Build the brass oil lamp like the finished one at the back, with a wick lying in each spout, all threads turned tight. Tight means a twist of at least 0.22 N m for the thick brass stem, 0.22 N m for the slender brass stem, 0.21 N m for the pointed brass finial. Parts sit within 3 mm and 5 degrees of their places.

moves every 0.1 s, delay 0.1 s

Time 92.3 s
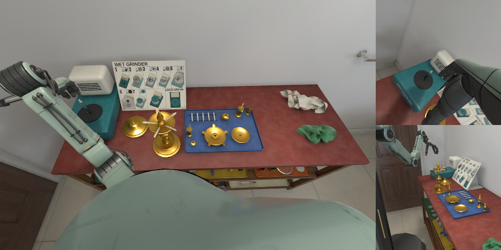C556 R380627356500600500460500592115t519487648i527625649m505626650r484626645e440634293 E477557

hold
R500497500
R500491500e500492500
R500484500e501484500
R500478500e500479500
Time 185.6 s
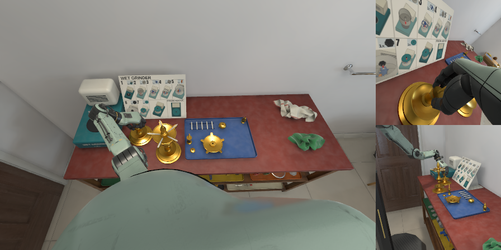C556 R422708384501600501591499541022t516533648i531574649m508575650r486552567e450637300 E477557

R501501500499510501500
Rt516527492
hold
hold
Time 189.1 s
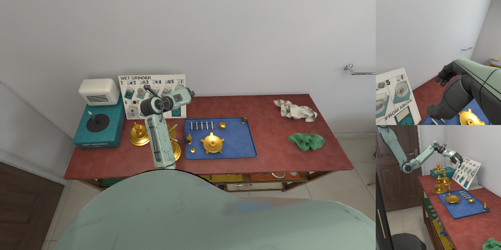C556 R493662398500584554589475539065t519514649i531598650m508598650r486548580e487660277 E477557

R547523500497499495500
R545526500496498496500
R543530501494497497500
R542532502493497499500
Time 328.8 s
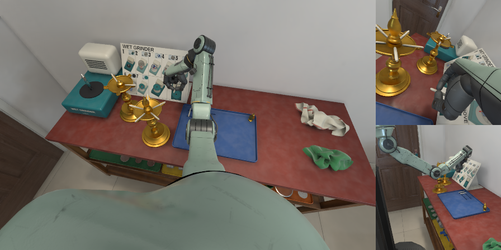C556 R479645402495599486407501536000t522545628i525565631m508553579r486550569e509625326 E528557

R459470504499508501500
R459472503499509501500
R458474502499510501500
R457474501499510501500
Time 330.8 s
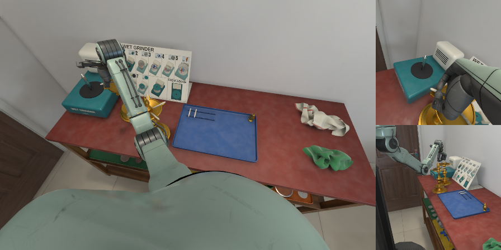C556 R403634397474596488460500591000t522545628i525565631m508553579r486550569e469628315 E528557

hold
R500503501500501500500
R499506502
R499508501500501500500
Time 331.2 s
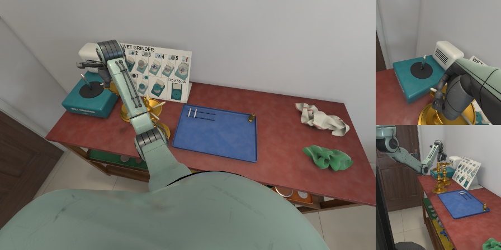C556 R403635397473596489460500592000t522545628i525565631m508553579r486550569e469628314 E528557

R500508500
R500506500
R500504500
R500502500
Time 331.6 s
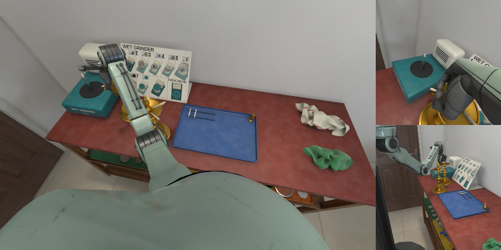C556 R402638398473596489461500592000t522545628i525565631m508553579r486550569e469629313 E528557

hold
hold
Rt500502500i500498499
R500498500t500501500i500499500
Rt500499500i500501500
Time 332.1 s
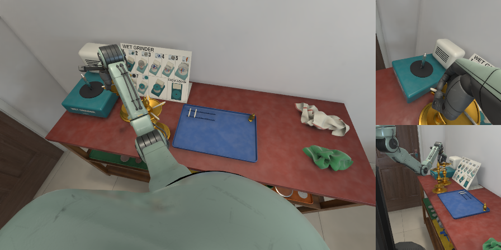C556 R402639398473596489461500592000t522545628i525565631m508553579r486550569e469629313 E528557

R501497500
R501493500t500498500i500502500
R500488500t500496500i499506500m500500502r500499504
R500483500t500493500i499508500m500500507r500499506
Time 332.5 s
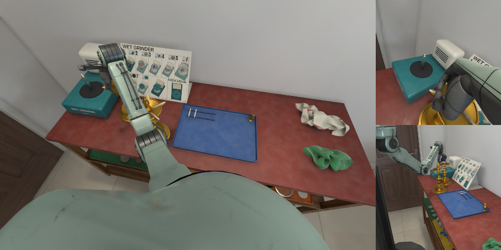C556 R402637398473596489461500592000t522544629i525566631m508553579r486550569e469629314 E528557

R501478500t500495500r501499507
R507472500502498500500t500498500m500500507r501499506
R515469500504496500500m499500505
R529469501507494499500r500500503
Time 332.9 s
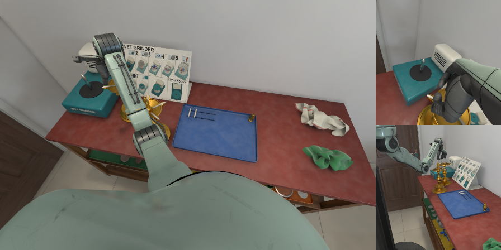C556 R405626398474596491459498591006t522538629i524574631m508553587r487549577e469625317 E528557

R541472502510493499500
R549480502513493499500m500500501r500500501
R552488502515493498500
R553496502516492496500
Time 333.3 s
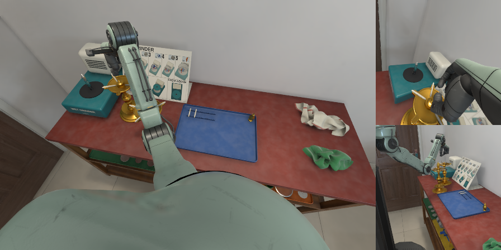C556 R420616399475597503451485586006t522539629i524574631m508553589r487549579e476627319 E528557

R553503502516492495500
R552510501514491495500
R551515501513490495500
R550520501511490494500
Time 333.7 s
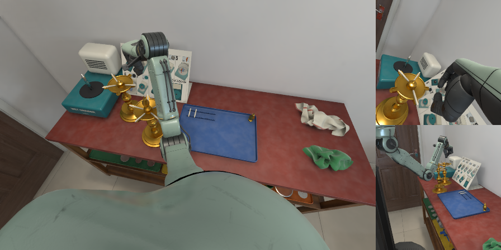C556 R444616401480595524440469573005t522539629i524574631m508552589r487549580e490637314 E528557

R548525500509490493500
R545529500506490492500
R543532499502491492500
R541534499498491493500
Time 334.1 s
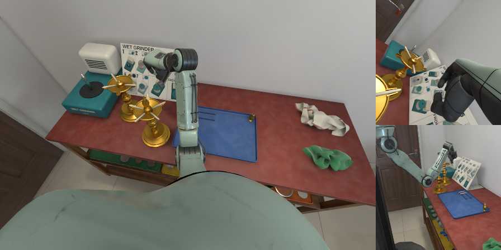C556 R465626402485593535426466558005t522539629i524574631m508552589r487549580e503644308 E528557

R540537499495491493500
R538538499491491494500
R536539498488491495500
R534539498487491495500
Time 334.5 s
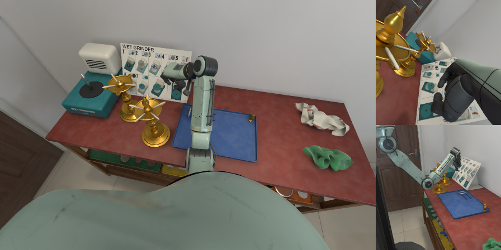C556 R483643401490596526415477548005t522539629i524574631m508552589r487549580e512645306 E528557

R532539499485491496500
R528537499485491497500
R525536499486491498500
R521534499488492498500
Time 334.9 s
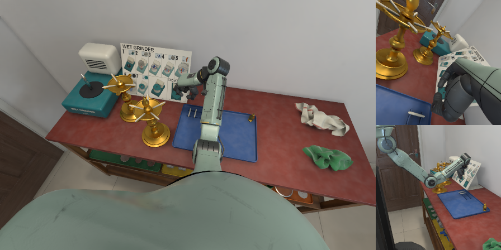C556 R498661399492600504408492539005t522539629i524574631m508552589r487549580e518640312 E528557

R518531499490492499500
R516529499491493499500
R514528500493493499500
R512527500495494499500
